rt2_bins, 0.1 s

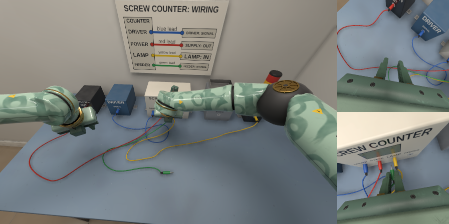R 590 29 77, 50 0 -86, 0 -100 0, 10. L 444 327 149, 37 21 -91, 47 -89 -1, 27. Base. Head 4 46. Camera 153 6 559, 69 4 -72, 6 -100 0

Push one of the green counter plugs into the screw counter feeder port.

0 130 116 124 128 128 128 255 128 128 128 128 128 128 193 128 128 128 128 128
